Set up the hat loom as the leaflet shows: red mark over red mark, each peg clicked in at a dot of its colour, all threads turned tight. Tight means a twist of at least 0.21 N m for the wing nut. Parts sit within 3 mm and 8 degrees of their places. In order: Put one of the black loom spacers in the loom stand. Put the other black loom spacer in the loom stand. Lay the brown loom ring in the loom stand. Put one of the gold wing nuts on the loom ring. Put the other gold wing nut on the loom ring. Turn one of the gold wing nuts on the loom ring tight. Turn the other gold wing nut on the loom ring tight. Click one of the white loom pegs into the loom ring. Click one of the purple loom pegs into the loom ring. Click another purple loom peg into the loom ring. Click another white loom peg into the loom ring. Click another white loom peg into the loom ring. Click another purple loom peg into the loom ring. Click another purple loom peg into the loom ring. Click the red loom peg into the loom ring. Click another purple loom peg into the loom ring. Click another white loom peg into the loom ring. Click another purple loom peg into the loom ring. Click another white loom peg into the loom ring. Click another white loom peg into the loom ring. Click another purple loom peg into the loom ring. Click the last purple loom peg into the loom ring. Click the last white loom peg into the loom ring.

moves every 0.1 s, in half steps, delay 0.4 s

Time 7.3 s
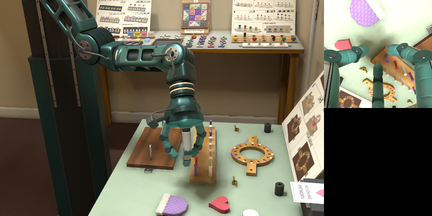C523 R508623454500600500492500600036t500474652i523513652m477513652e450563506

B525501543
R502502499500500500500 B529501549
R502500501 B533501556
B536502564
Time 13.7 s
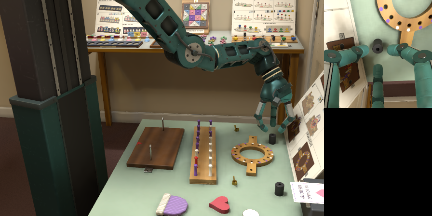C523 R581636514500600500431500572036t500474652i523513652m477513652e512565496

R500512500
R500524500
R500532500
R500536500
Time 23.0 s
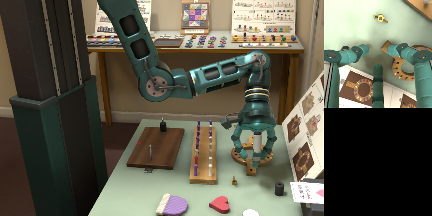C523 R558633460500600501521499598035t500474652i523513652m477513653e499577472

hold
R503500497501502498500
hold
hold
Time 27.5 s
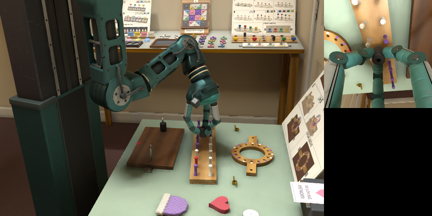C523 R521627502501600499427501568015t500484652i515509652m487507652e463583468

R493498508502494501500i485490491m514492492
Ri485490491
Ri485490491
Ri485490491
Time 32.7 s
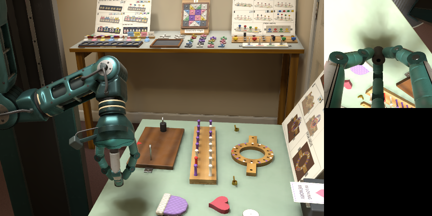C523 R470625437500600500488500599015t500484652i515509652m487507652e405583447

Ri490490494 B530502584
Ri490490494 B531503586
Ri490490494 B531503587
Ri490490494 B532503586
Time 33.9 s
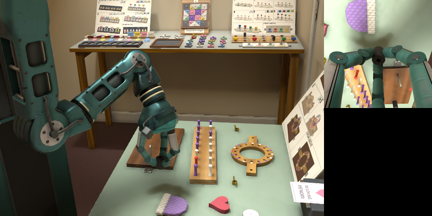C523 R495625457500600500423500564016t500484652i515509652m487508652e439583420

Rt501509496i490490494 B522502560
Rt501509496i490490494 B520502554
Rt501509496i490490494 B518502548
Ri490490494 B516501542
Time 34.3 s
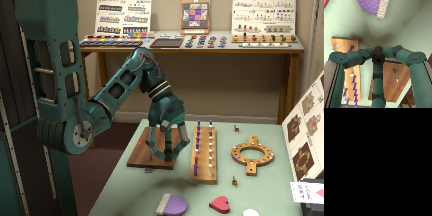C523 R499625465500600500411500546016t500484652i515509652m487508652e452583417

Ri490490494m508495496 B514501535
Ri490490494 B511501529
Ri490490494 B508501523
Ri490490494 B505501516
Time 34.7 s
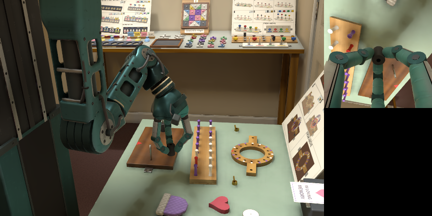C523 R500625471500600500406500533016t500484652i515509652m487508652e462583417

R499500498i490490494 B503501510
Ri490490494
Ri490490494
Ri490490494
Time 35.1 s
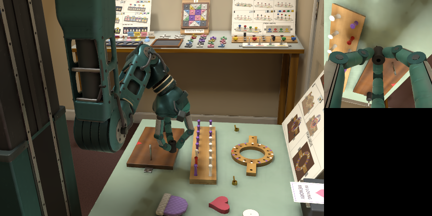C523 R501625474500600500403500525016t500484652i515509652m487508652e466583417

Ri490490494
Ri490490494
Ri490490494
Ri490490494
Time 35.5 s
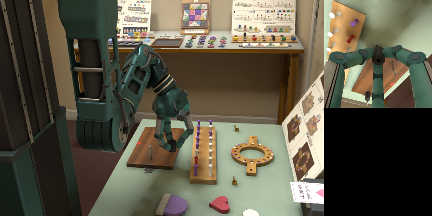C523 R501625474500600500403500524016t500484652i515509652m487508652e466583417

Ri490490494
Ri490490493
Ri490490493
R496498505500498500500i490490493 B500500500
R488492513500492500500i490490494
R474486524500486500500i490490494
R462480537500480500500t501510495i490490494
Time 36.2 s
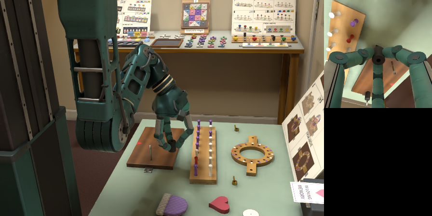C523 R501625475500600500403500524016t500484652i515509652m487508652e466583417

R455476545500474500500t501510495i490490494
R453474547499472502500i490490494
R456482543501474502500t501509496i490490494
R465498534501480502500t501509496i490490494
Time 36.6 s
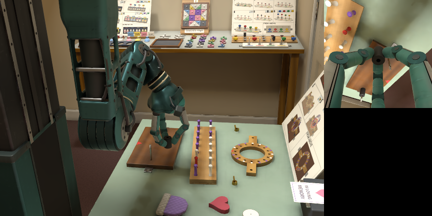C523 R496622480501600500401501515016t500484652i515509652m487508652e467583420

R477512520499486502500t501509496i490490494
R491518508i490490494
R499516502502498501500i490490494
Ri490490494
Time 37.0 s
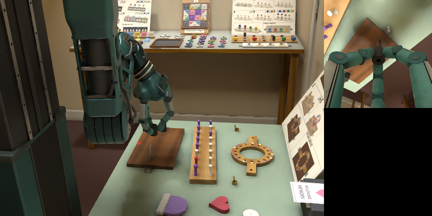C523 R486619489500600500400500495016t500484652i515509652m487508652e468583426

R501504498i490490494
Ri490490494
R500500500i490490494
R499502504i490490494
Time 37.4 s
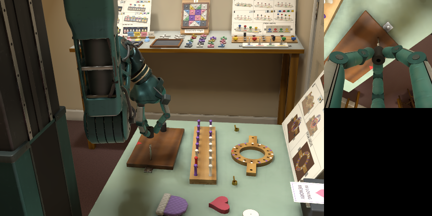C523 R485622490500600500400500493016t500484652i515509652m487508652e467583425

R496510507i490490494
R493518508i490490494
R496520505i490490494
R499520502i490490494
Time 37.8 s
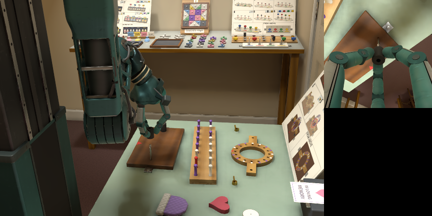C523 R485622490500600500400500493016t500484652i515509652m487508652e467583425

R500518500i490490494
R501518498t501510495i490490494
R501518498t501510495i490490494
R501524498i490490494
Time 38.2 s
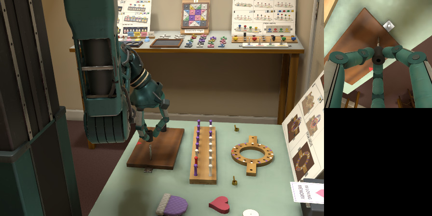C523 R484627491500600500400500493016t500484652i515509652m487508652e467583425

R501540498t501510495i489489493m510494495
R501550498t501511495i487488492m512493493
R501554496t501512495i486487492m514492492
R501546498t500508496i488493494m513493492
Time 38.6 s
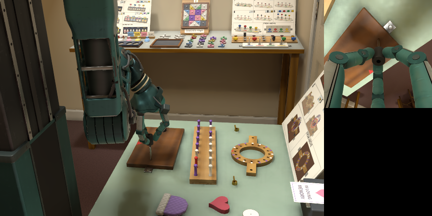C523 R484630491500600501400500493016t500484651i515509651m486508652e467583425

R500530500t500504499i493496497m506496497
R500520500t500505498i491495495m507496497
Ri490494494m505497497
R502506499t500506497
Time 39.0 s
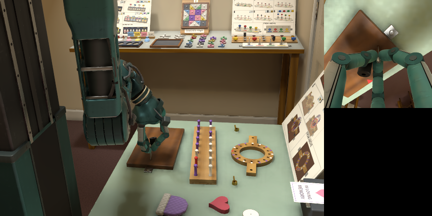C523 R484640491500600500400500493000t500491649i509505649m495503647e467583424

Ri491494495
hold
hold
R503488497i491493495m504498498
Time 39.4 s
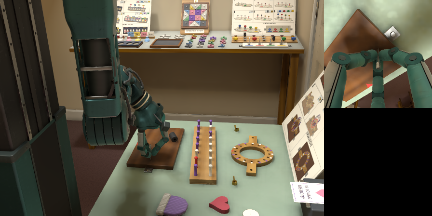C523 R484641491500600500400500493000t500490649i509505648m496502647e467583424

R503468497i491493495
R506440495t500507496i491493494
R506420495i491493494m506496496
R504422495i491493494m508495495
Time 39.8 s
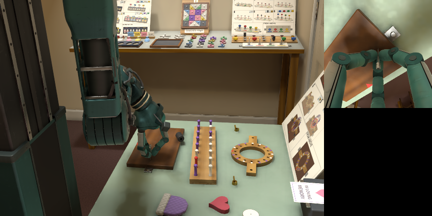C523 R484640491500600500400500493001t500490650i509505649m495503648e467583423

R503436497t500504499i493496496m509495495
R502454499498500499500
R500476500t500497504i503502505m498501504
R500492500t500498503
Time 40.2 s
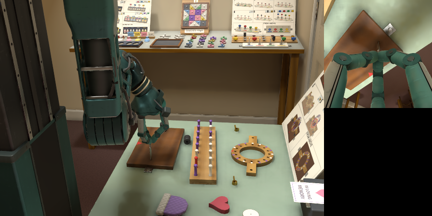C523 R485626490500600501400500493000t500493648i506503648m495503648e467583424

R500498500t500500502i501500503m500500502
Rt500499501i502501501m499501501
R507502506500494500500t500492501i506504500m492505500
R514506517501486502500t500486500i511507500m487507500
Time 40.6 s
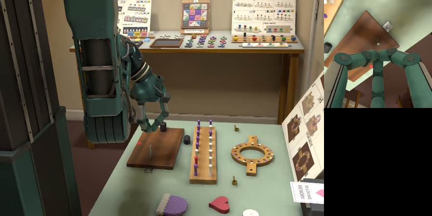C523 R485620490500600500400500493002t500490652i509505652m493504652e467583426

R526512533500476506500t500483500i515509500m484509500
R537516546502466507500t500486500i513508500m486508500
R546518557504458507500
R550520565505452510500t500496500
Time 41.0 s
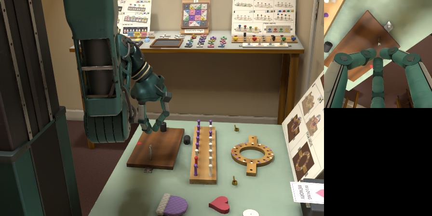C523 R487621492498600500401498485021t500480653i516509652m484509652e468583426

R555522568507448510500
R555522568507446510500
R552522563508450509500
R548524558510456507500
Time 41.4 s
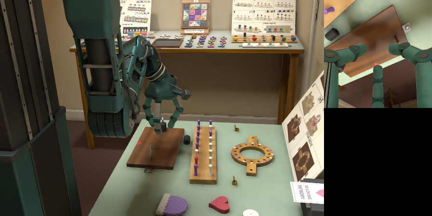C523 R496624503492600500409493459044t500469653i526515653m474515652e470583434

R535526544508464507500
R523526530507472504500
R512526516506482502500
R505524506
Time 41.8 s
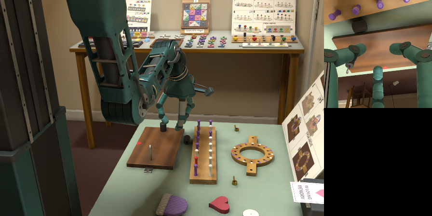C523 R508630518484599501434490426045t500469653i527516653m473516652e477580444

R500516500502500501500
hold
hold
hold
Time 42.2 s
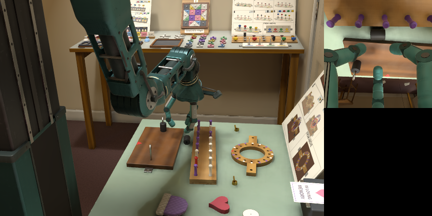C523 R510635521482598501442491419045t500469653i527516653m473516652e480579447

R500512500
R500526500
R501534498
R500536500
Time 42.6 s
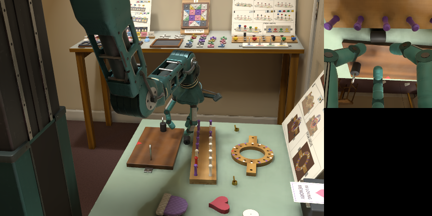C523 R510636521482598502442491419045t500469653i527516653m473516652e480579447

R500528500
R500516500
hold
hold
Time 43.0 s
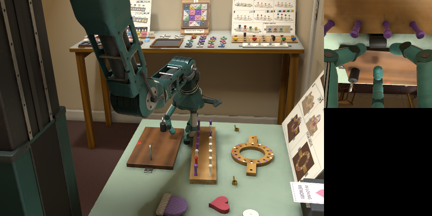C523 R510644521482598502442491419045t500469653i527516653m473516652e480579447

hold
Rt500505500i496497500m504498500
R501502498
Rt500505500i496497500m504498500
Rt500502500i499499500m502499500
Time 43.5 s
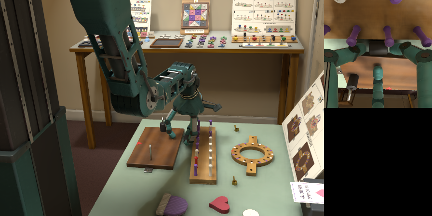C523 R510645521482598502442491419045t500469653i527516653m473516652e480579447

Rt500504498i495497498m506497498
Rt500509496i489493495m512493495
Rt500513494i483490492m517490492
Rt500513495m512493495
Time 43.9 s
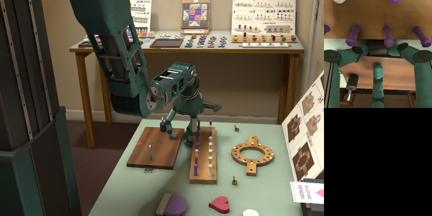C523 R510645521482598502442491419037t500474653i523513653m476514653e480579447

Rt500506498i492495497m501500500
R500494500t500504499i495497498m493504504
R500490500
R500488500t500504499i496497498m495503502
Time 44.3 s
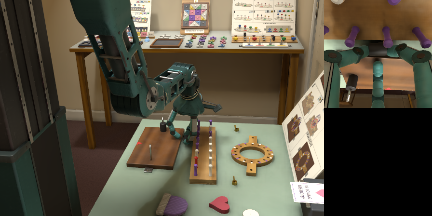C523 R510645521482598502442491419022t500476651i521512652m491505646e480579447

R499486502
R500482500t500504499
R500474500
R500466500
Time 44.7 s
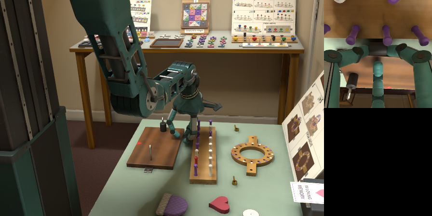C523 R510643521482598502442491419029t500475652i521512652m484510650e480579447

R500464500
R500476500
hold
hold
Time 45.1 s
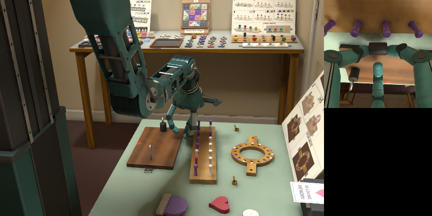C523 R510638521482598502442491419029t500475652i521512652m483510650e480579447

hold
R500492500t500505498i495496498m501499500
R501484496500502500500i494496498
R516472480499516498500i494496498
R536468456499530498500t500505498i494496498
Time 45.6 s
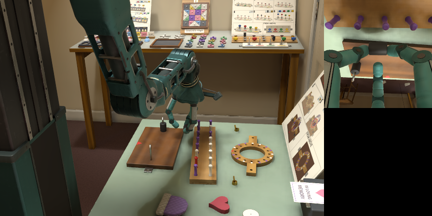C523 R510635521482598502442491419029t500475652i521512652m483510650e480579447

R555480435499542498500i494496498
R570496418497550497500t500506498i492495497m502499499
R576508412497552497500t500508497i490494496m504498498
R576512410497552497500t500509497i489493495m505497498
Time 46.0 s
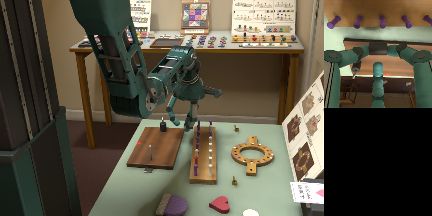C523 R513630518483599503436491424028t500476652i521512652m484509650e480580444

R574514411499554498500t500510496i487492494m505497497
R574514411499554498500t500511495i486491493m505497497
R576514412499552498500t500512495i485491492m504498497
R576514412501552498500m503499499
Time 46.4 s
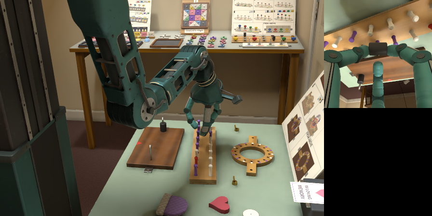C523 R528630501487599508412492453026t500476652i521512652m486508649e479581436

R576516412501554498500i485491493
R573516413502552501500
R569516422502548501500
R560516430502542501500
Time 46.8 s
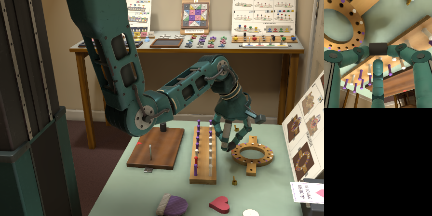C523 R544633481491599512401493491021t500477652i521512652m492505646e480582431

R547520447500534500500
R532524461500526500500t500509497i488492495m497502502
R518524482500514500500t500510496i487492494m499501501
R504520495t500509496i488492494m497502501
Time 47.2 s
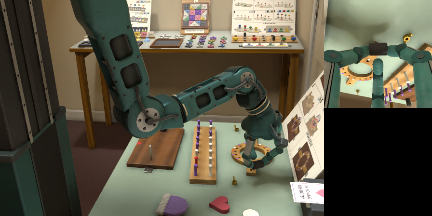C523 R561637462496598518406491532020t500477652i521512652m492504646e486581430

R500512500t500505498i494496497m494504503
Rt500504499i495496498m492504503
Ri495496498m495503503
Ri494496498m498501501
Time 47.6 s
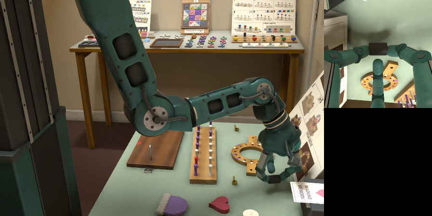C523 R565641456498598518410490543022t500476652i521512652m491505647e489580430

Ri494496498
R500504500
R500510500
R500510500
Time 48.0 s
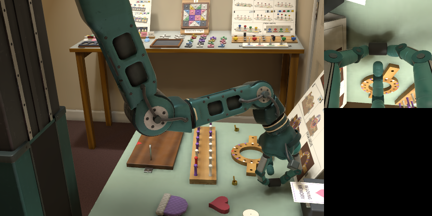C523 R565642456498598518410491543028t500475652i521512652m484509650e489580430

R500508500
R500506500
R500504500
hold
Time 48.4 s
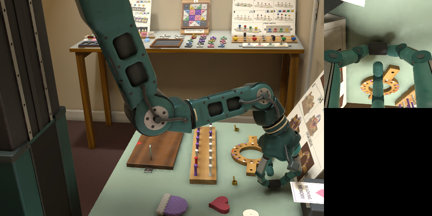C523 R565644456498598518410491543028t500475652i521512652m484509650e489580430

hold
Rt500504498i496497498
Rt500501500i499499500
Rt500499500i501500500
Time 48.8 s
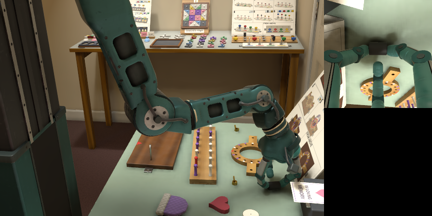C523 R565645456498598518410491543028t500475652i521512652m484509650e489580430

Rt500498500i501501500m499501500
Rt500498500i501501500m498501500
Rt500498500i502501500m497502500
Rt500495500i504502500m493504501
Rt500496500m492504502
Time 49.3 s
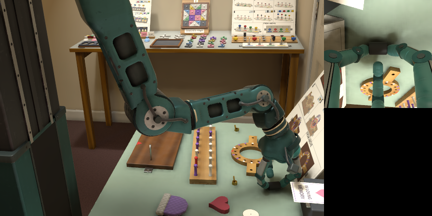C523 R565645456498598518410491543031t500474652i523513653m484509650e489580430

Rm493504502
hold
Rm497502501
hold
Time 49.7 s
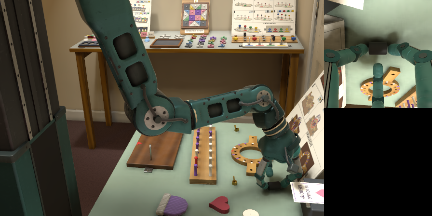C523 R565645456498598518410491543042t500469653i526515653m477513651e489580430

hold
R500474500t500501500i499499500m501500500
R500454500501498496500t500505499i494497498m506497498
R498464499498494485500t500502500i498499500m502499500
R495486496494488471500t500503499i497498499m503498499
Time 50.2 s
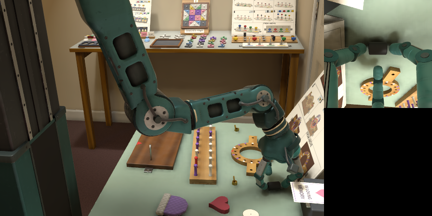C523 R565644456498598518410491543045t500469653i527515653m473515652e489580430

R495496496491482458500t500507498i492495497m508495497
R495496494489478451500t500501500i499499500m501499500
R493496494488478449500t500504499i495497499m505497499
R493496494485480450500t500497501i505503502m496503502
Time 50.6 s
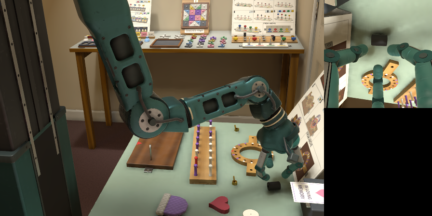C523 R565638456509598516408502539038t500472652i524514652m476514652e483582428

R495498494484480454500
R497498497483482458500
R497500497483486460500i502501501
R497500495482486461500
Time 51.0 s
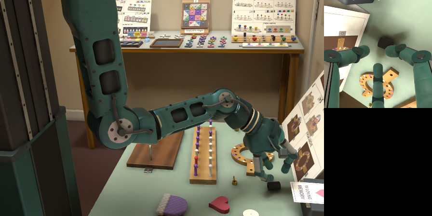C523 R565636454546588510412543520031t500475651i521512651m480512651e467583422

R497498497483488466500
R496498499488490471500
R500500500492494479500
R500510500
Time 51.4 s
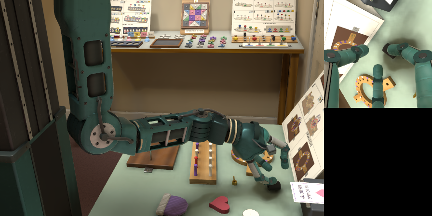C523 R565636454566575506425566505037t500473652i524514653m477513652e461583418

R502514501499498498500
hold
hold
hold
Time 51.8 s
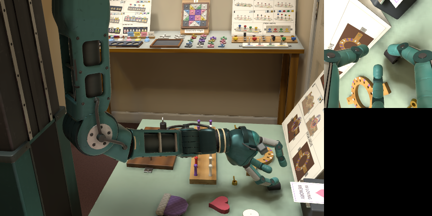C523 R565637453576564505436576496037t500473652i524514653m477513652e461583417

hold
R500512500
R500522500
R500528500
R500530500
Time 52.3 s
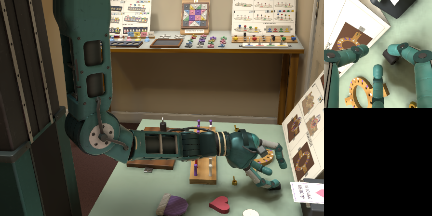C523 R565638453576564505436576496037t500473652i524514653m477513652e461583417

R500524500
R500514500
R500506500
hold
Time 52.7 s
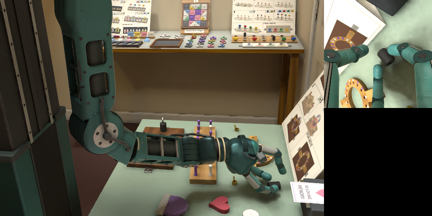C523 R565644453576564505436577495037t500473652i524514653m477513652e464583419

hold
Rt500504500i496498500m503498500
hold
Ri496498500m503498500
Rt500504501i496498500m503498501
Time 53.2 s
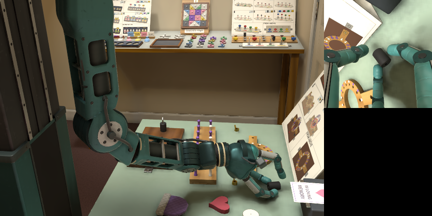C523 R565645453576564505436577495037t500473652i523513652m477513652e465583420

Rm503498501
Rt500501500i497498499m502499499
Rt500505497i492495496m507496496
Rt500501500i499499500m502499500
